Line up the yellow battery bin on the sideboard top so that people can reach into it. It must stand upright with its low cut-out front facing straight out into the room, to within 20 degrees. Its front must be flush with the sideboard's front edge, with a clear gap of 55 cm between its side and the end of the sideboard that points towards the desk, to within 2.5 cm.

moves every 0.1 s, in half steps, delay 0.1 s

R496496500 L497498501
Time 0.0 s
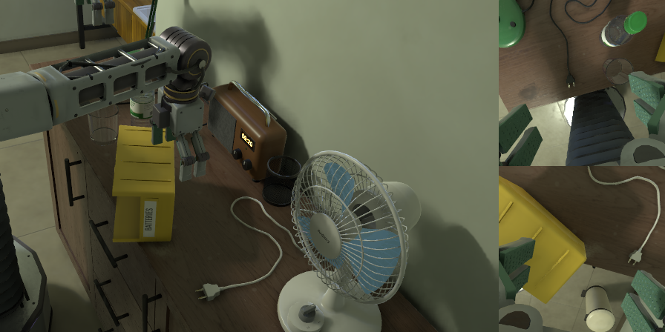C539 R482668461500600500555500417112e408608391 L418647569500600500554500416112e338603630

R496492500 L497494501
R496480498e503476503 L496482500e503486497
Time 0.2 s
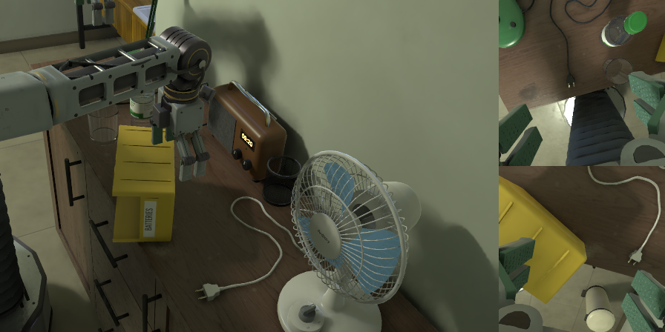C539 R482667461500600500555500417112e408608392 L418647569500600500554500416112e338603630

R496466498e503460503 L496466500e503470497
R496450500e502446505 L497452501e503458497
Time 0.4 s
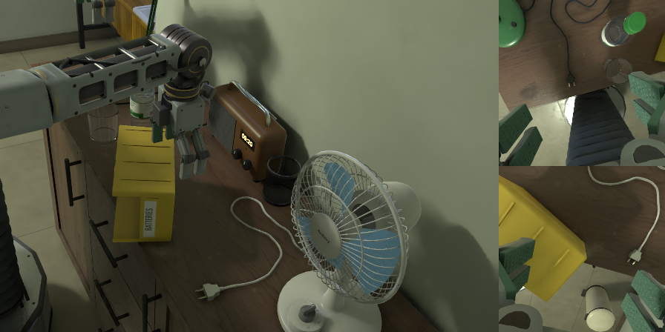C539 R483664461500600500555500417112e408605391 L418643569500600500554500416112e338600630

R494446499e502446505 L496446500e504458495
R496448500e502448505 L496448500e504460495
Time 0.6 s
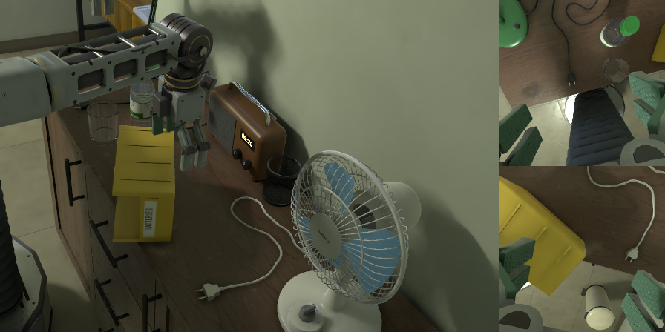C539 R482657461500600500555500417112e408600392 L418636569500600500554500416112e338595630

R496456498e504452506 L497458501e503462497
R496462498e505454504 L497462501e503464497
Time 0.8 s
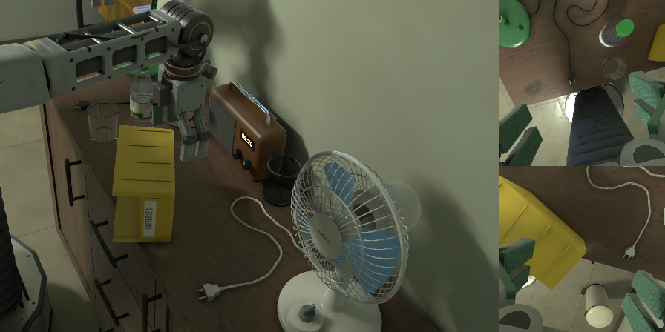C539 R482654461500600500555500417112e408596392 L418634569500600500554500416112e338591630

R496458498e503452503 L497458501e503462497
R496456500e503450503 L497458501e503462497
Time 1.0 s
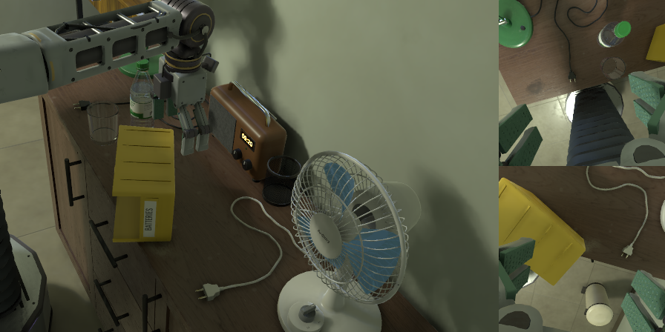C539 R482650461500600500555500417112e408592392 L418629569500600500554500416112e338587630

R494456499e503450503 L496458500e503462497
R494456499e503448503 L496456500e503460497
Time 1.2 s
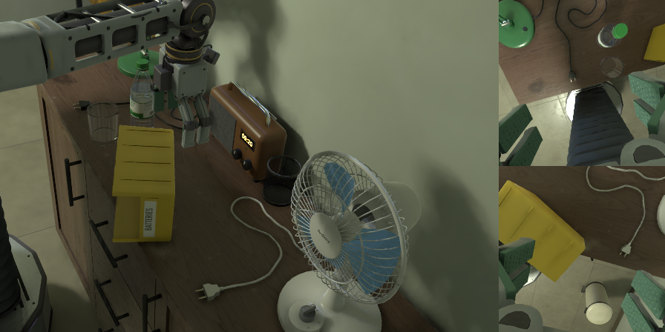C539 R482645461500600500555500417112e408587392 L418625569500600500554500416112e338582630

R496456500e504448506 L496458500e503460497
R496458500e504450506 L497460501e503462497
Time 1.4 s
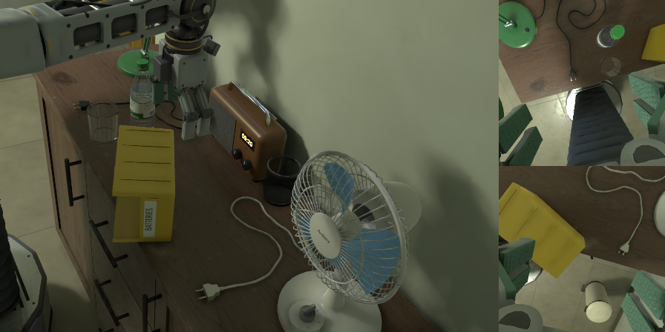C539 R482640461500600500555500417112e408583392 L418620569500600500554500416112e338578630

R496468498e505454504 L497468501e505468498
R496482498e503466503 L497482501e504480500
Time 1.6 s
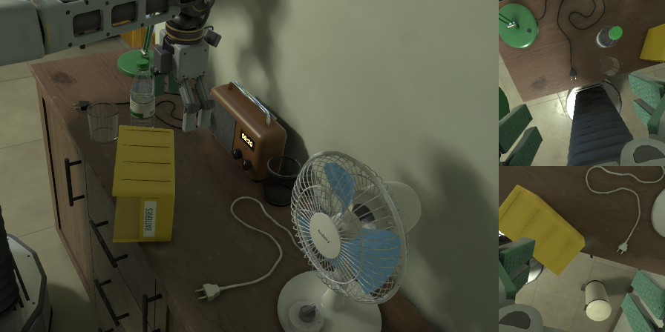C539 R482637461500600500555500417112e408579392 L418617569500600500554500416112e338574630

hold
R494500499
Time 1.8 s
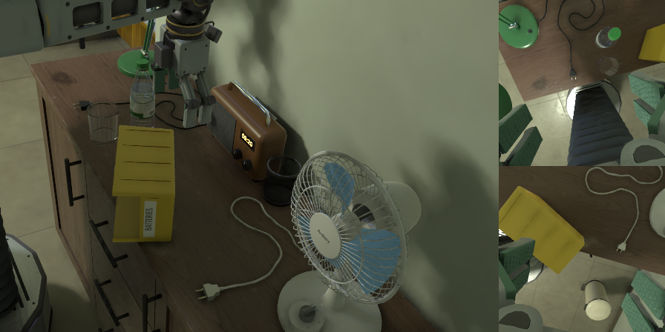C539 R482637461500600500555500417112e409577392 L418617569500600500554500416112e338573630

hold
hold
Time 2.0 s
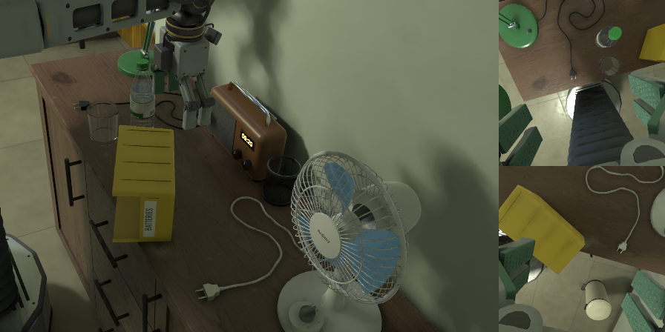C539 R482638461500600500555500417112e408578391 L418617569500600500554500416112e338573630

R491498505494498493496
R486504507487496485490
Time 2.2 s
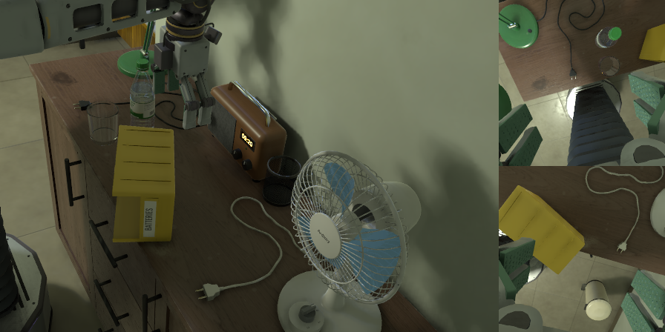C539 R482638462503600497556496417108e408578391 L418617569500600500554500416112e338573630

R482514505481494478500
R480522500477494474493
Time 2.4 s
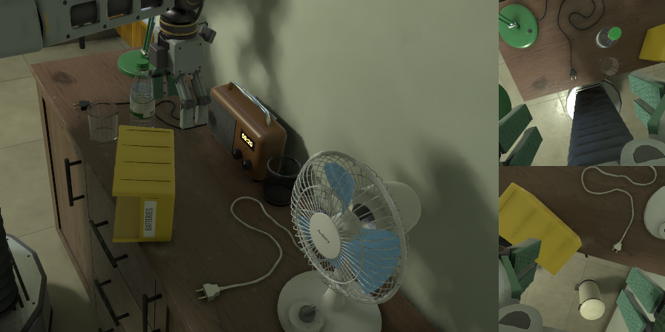C539 R480640462512599490557485419100e408579391 L418617569500600500554500416112e338573630

R478530490472494474500
R476534480470494475493
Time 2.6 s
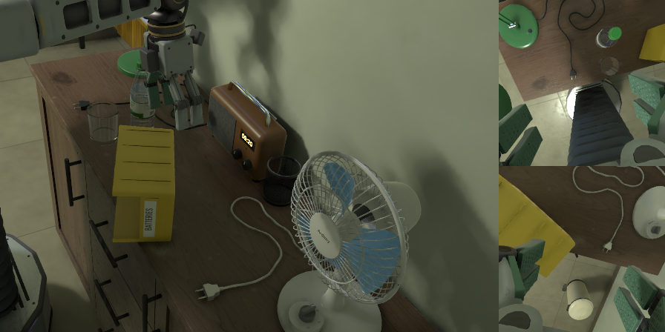C539 R479644461521596480557472423094e408580390 L418617569500600500554500416112e338573630

R474538470469492477500
R474540466469492477492e496494498
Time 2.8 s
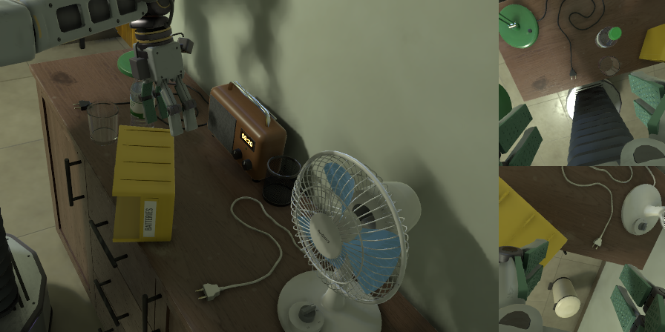C539 R477648459528592473556461427089e407582389 L418617569500600500554500416112e338573630

R472540461469494477500
R470538455469494477492
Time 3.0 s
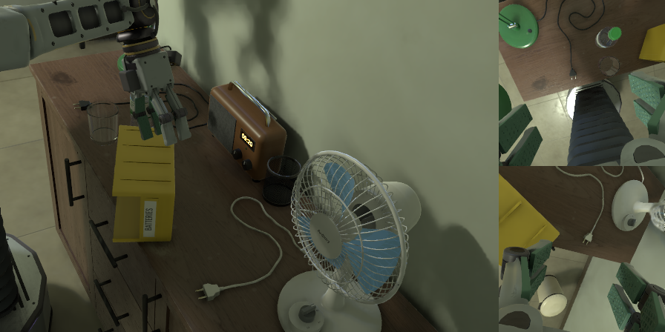C539 R475652455536586463554449433082e406579390 L418617569500600500554500416112e338573630

R469538453469492477500
R467538452468490479492
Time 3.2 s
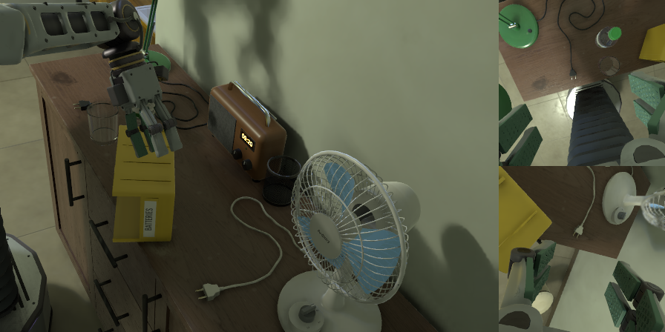C539 R472657450545577455550437441074e406574391 L418617569500600500554500416112e338573630

R465540451470490479500
R465536453471488478492
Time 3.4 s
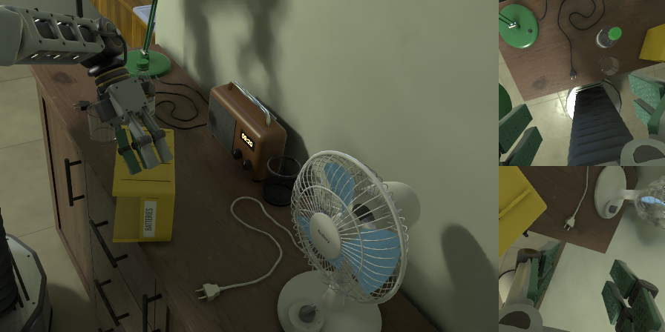C539 R468663443554566448546425453065e407573392 L418617569500600500554500416112e338573630

R462534454471486478500
R459532459473484477491
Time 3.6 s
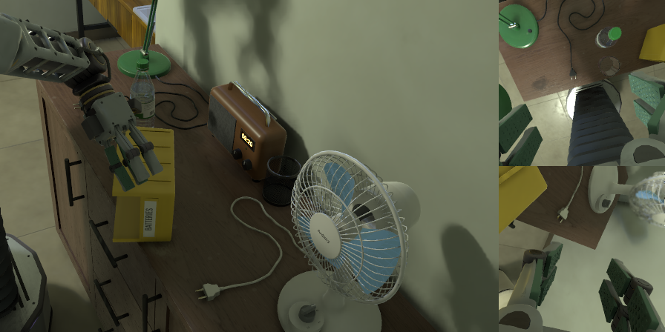C539 R465666440560558445543418461059e408573393 L418617569500600500554500416112e338573630

R455530464475480477500
R452530471477476478495
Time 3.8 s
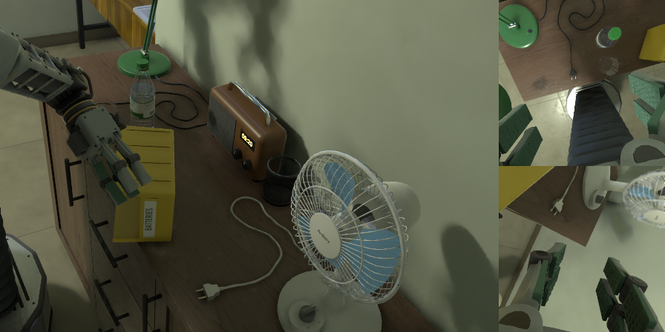C539 R461669436569547445538412472051e410574394 L418617569500600500554500416112e338573630

R449530481481474478500
R446530493486472478500
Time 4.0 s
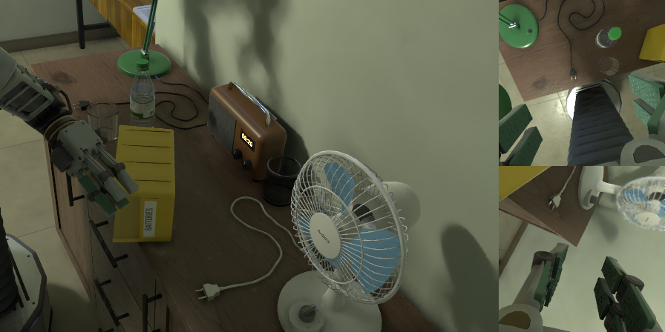C539 R454674433579536450532407483047e411578394 L418617569500600500554500416112e338573630

R447528504489470482500
R449528516492468483500
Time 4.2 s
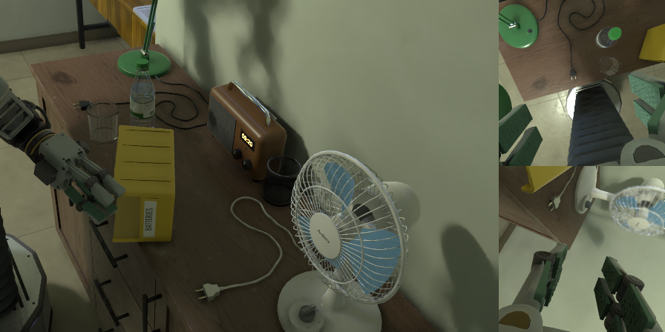C539 R450677433585530456528405489047e410584392 L418617569500600500554500416112e338573630

R448528531496468485500
R449528543498468486500
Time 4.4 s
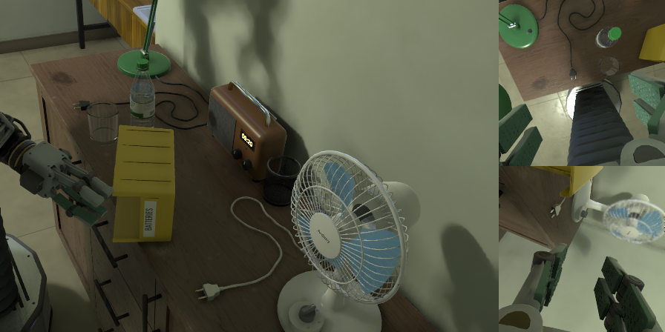C539 R444681437592524468523403494047e407592389 L418617569500600500554500416112e338573630

R454526556500466487500
R459524569502466486500
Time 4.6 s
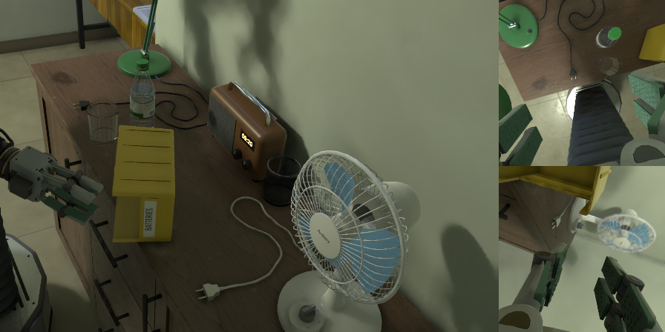C539 R440683442595520477520402496047e401602385 L418617569500600500554500416112e338573630

R466522583504466486500
R472516597502466486500
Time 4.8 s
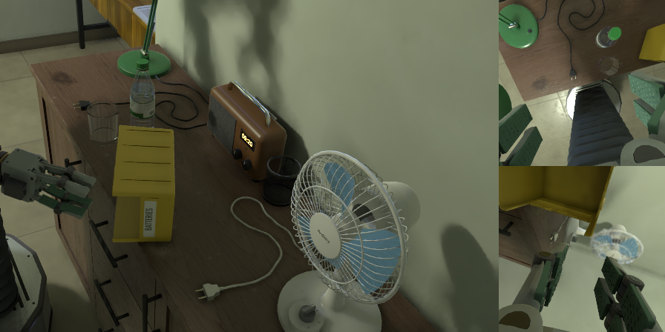C539 R436686450598515488515401497047e392612381 L418617569500600500554500416112e338573630

R482510606500466485500
R492502613499470484500
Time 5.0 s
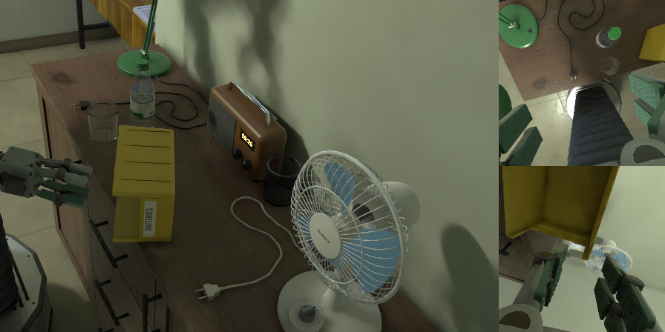C539 R434687460600510499510401498047e385621381 L418617569500600500554500416112e338573630

R502494605499474484500
R508488583499480488500
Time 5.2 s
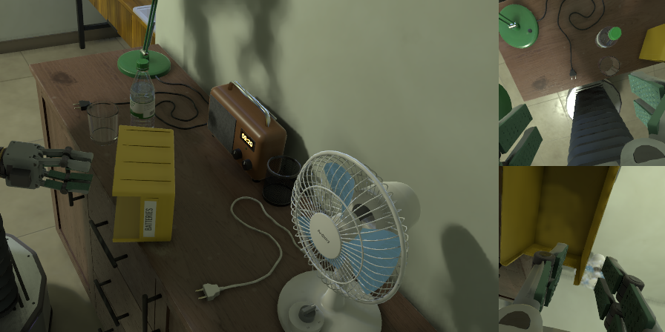C539 R434687472600504508504400499047e381630383 L418617569500600500554500416112e338573630

R507490556497486492500
R504492529
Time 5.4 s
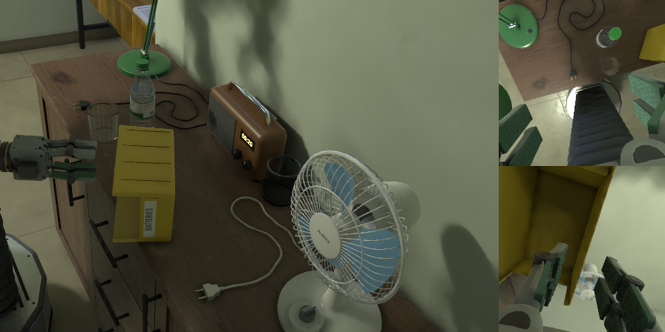C539 R435686478599500513500400500047e379634385 L418617569500600500554500416112e338573630

hold
hold
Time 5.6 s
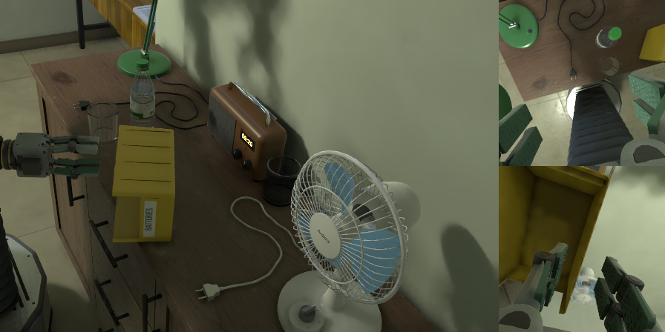C539 R435686479599500513500400500047e380634385 L418617569500600500554500416112e338573630

R500496500
R499496502501500498500
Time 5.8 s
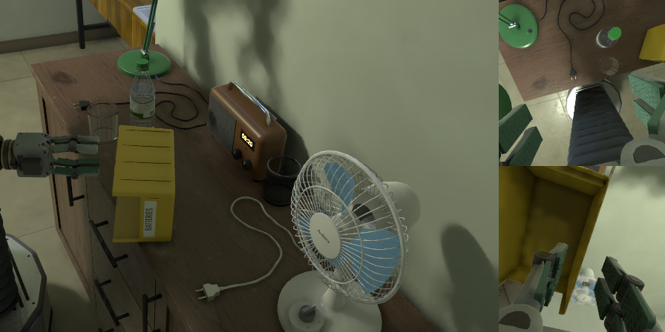C539 R435686479599500514500400500047e380634385 L418617569500600500554500416112e338573630

R501496503
R517496501
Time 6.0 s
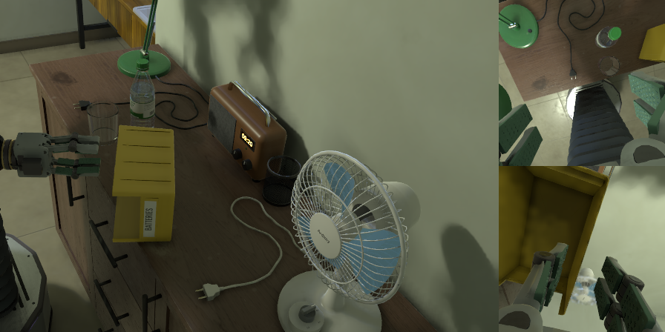C539 R435686479599500514500400500047e380634385 L418617569500600500554500416112e338573630

R540492503
R557492506
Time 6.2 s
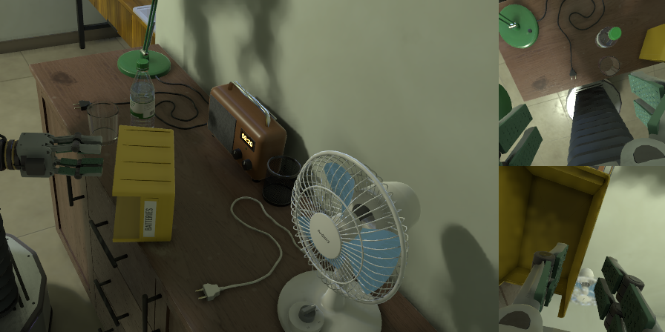C539 R439686479599500514500400500047e381634385 L418617569500600500554500416112e338573630

R560494508
R551494508
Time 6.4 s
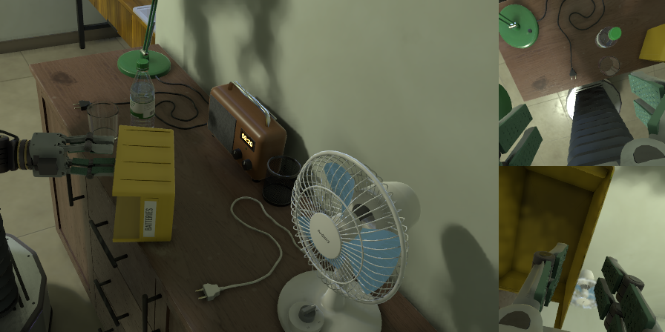C539 R446686480599500514500400500047e383634386 L418617569500600500554500416112e338573630

R540494505
R521496503
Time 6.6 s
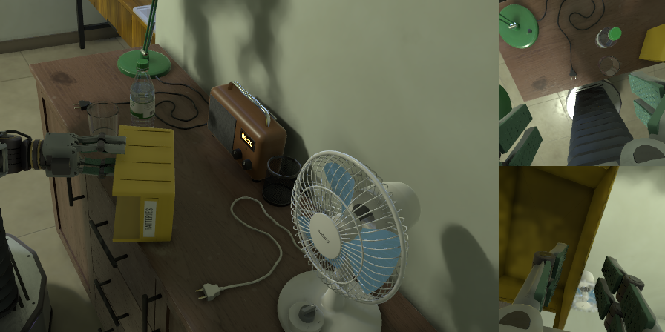C539 R451685481599500514500400500047e384634387 L418617569500600500554500416112e338573630

hold
hold
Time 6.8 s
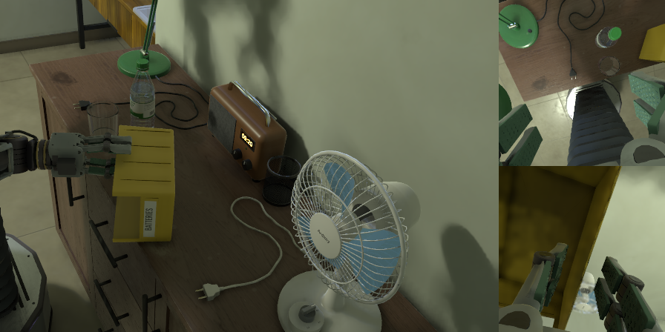C539 R452685481599500514500400500047e384634387 L418617569500600500554500416112e338573630

R497496501500500500460
R497496501500500500460
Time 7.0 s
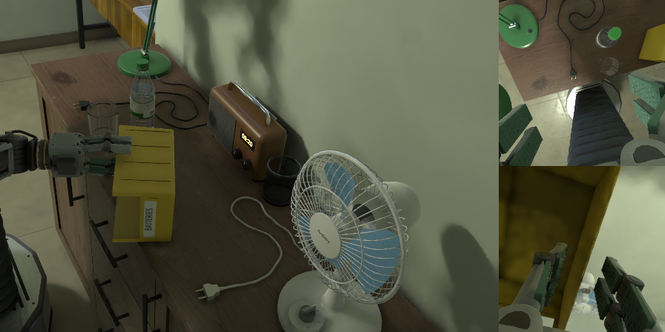C539 R452685481599500514500400500045e384634387 L418617569500600500554500416112e338573630

R497496501500500500460
R497496501500500500470
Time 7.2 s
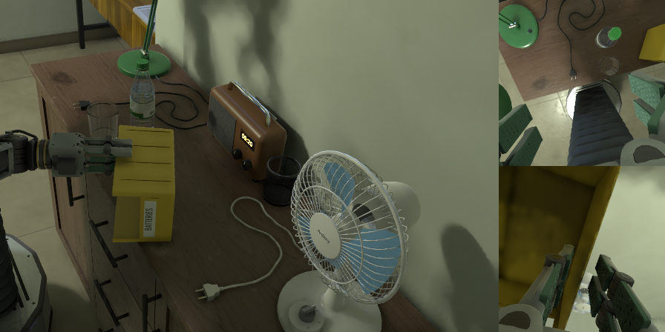C539 R452685481599500514500400500004e384634387 L418617569500600500554500416112e338573630

hold
R497494501
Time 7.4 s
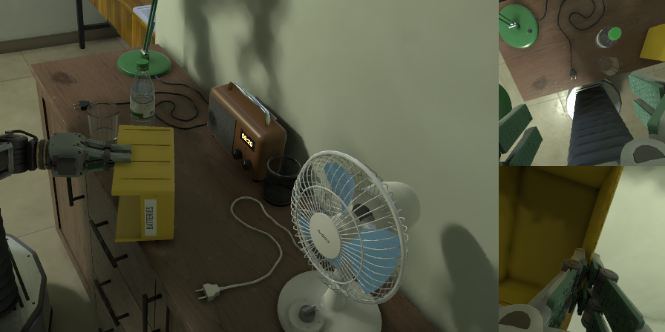C539 R452686481599500514500400500003e384634387 L418617569500600500554500416112e338573630

hold
R497486501
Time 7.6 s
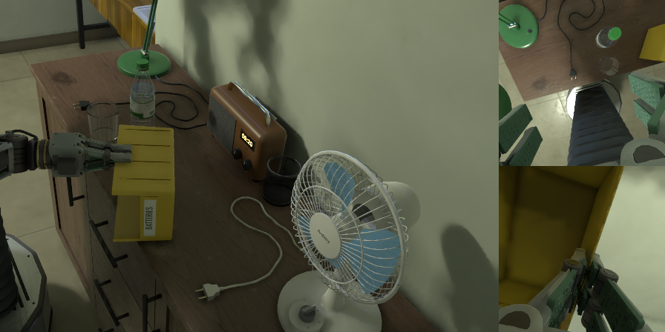C539 R452686481599501514501400500003e384634387 L418617569500600500554500416112e338573630

R497474501
R497462501
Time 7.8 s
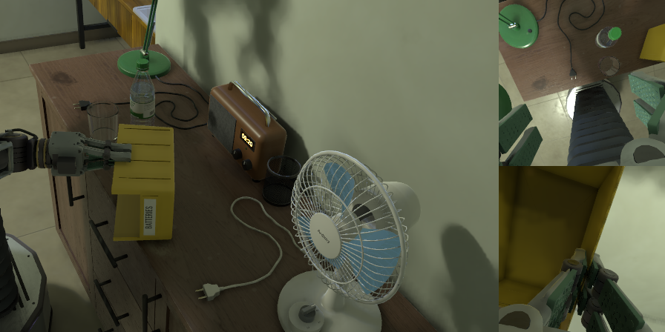C539 R452684481599501514501400500003e385633386 L418617569500600500554500416112e338573630

R497456501
R497466501
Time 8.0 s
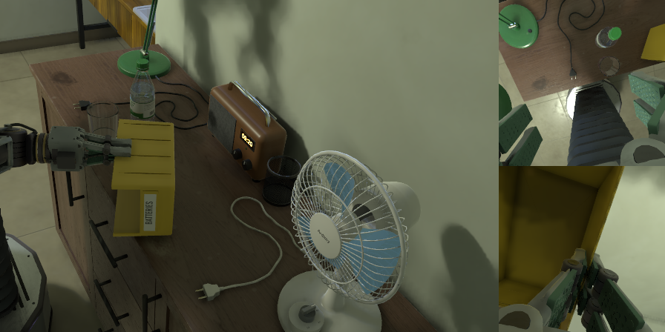C539 R452680481599501514501400500003e386630386 L418617569500600500554500416112e338573630

R498482499
hold
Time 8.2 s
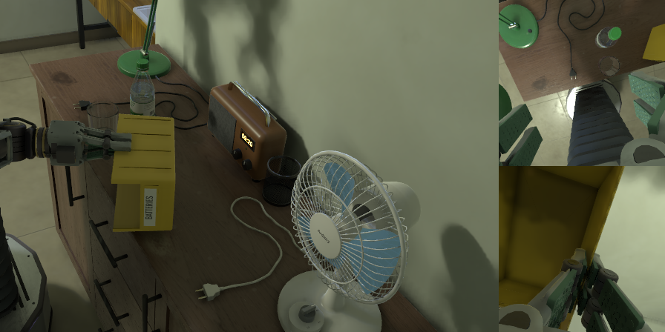C539 R452678481599501514501400500003e387629385 L418617569500600500554500416112e338573630

hold
hold
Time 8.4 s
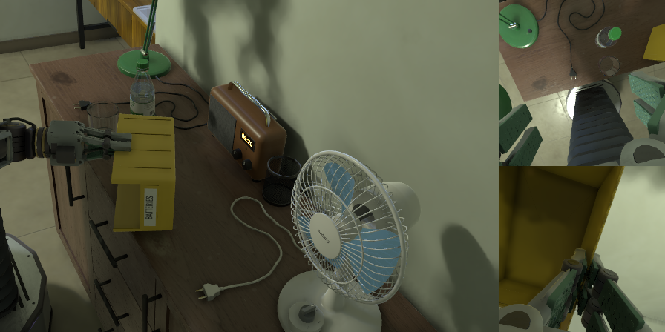C539 R452678481599501514501400500003e387629385 L418617569500600500554500416112e338573630

hold
R495494502
R495492502
R496492500
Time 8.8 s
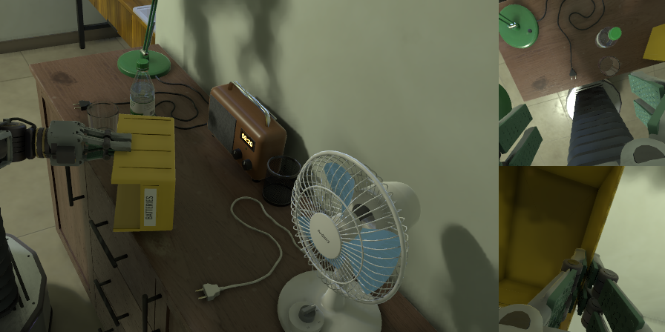C539 R452678481599501514501400500003e387629385 L418617569500600500554500416112e338573630

hold
hold
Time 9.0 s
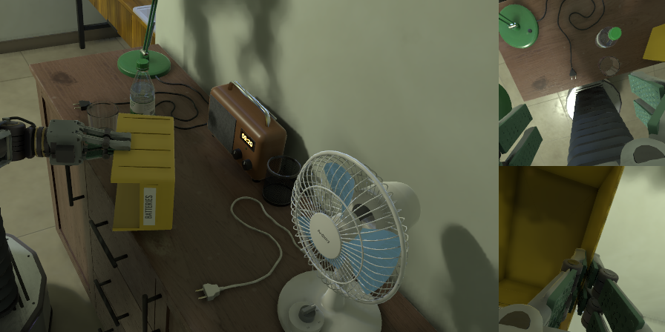C539 R452677481599501514501400500003e387629385 L418617569500600500554500416112e338573630

R497494501
R501490507501504503500
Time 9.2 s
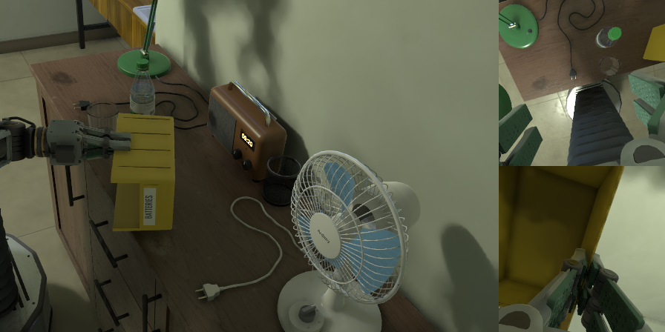C539 R452677481599501514501400500003e387629385 L418617569500600500554500416112e338573630

R507484514499510511500e505514509
R512478521500516520500
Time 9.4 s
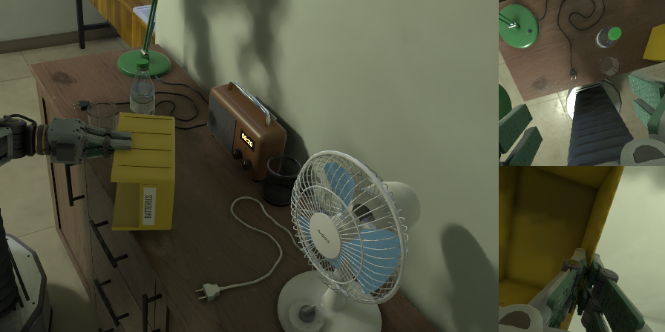C539 R453676483599507509507400501003e387630386 L418617569500600500554500416112e338573630

R519476526500520524500
R520478527501520527500
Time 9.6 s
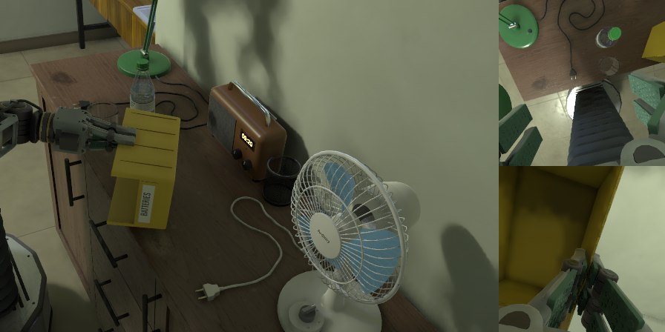C539 R455675485599515502515401500003e387634388 L418617569500600500554500416112e338573630

R521478525503520528500
R520480523504520529500
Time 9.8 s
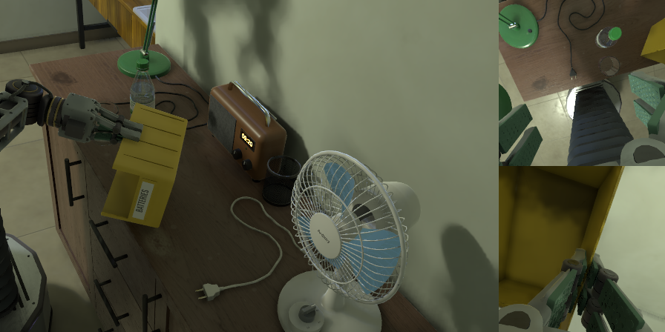C539 R457673487596527495527404499003e387640392 L418617569500600500554500416112e338573630

R521484521505522527500
R519486520506522525500
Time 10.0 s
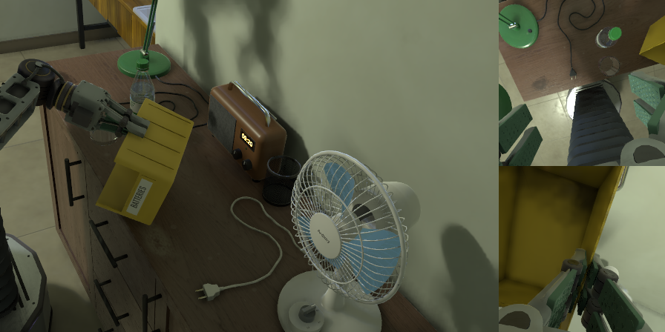C539 R461671490591540486539408494003e387647398 L418617569500600500554500416112e338573630

R519488520508522526500
R518492517509520528500
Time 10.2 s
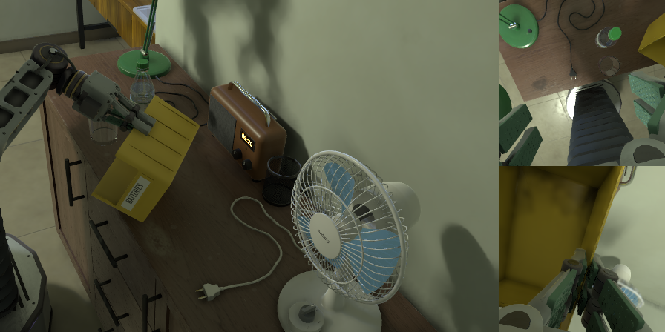C539 R462671492586547481546412489003e388653405 L418617569500600500554500416112e338573630

R519494516509520528500
R518494513510522527500
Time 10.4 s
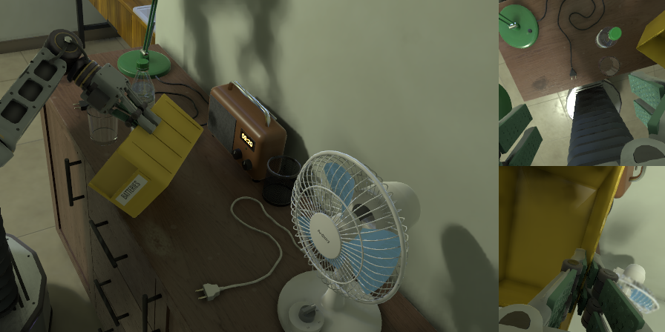C539 R465671494576560475557420481003e390658412 L418617569500600500554500416112e338573630

R516498512512522526500
R515500511514522526500
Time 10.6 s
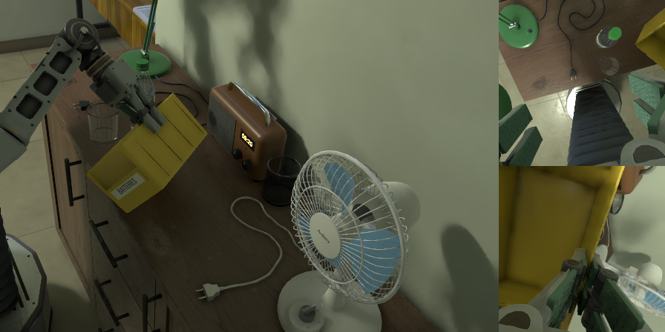C539 R467671494570566473561425475003e392661420 L418617569500600500554500416112e338573630

R514502509513522528500
R513504506513522528500
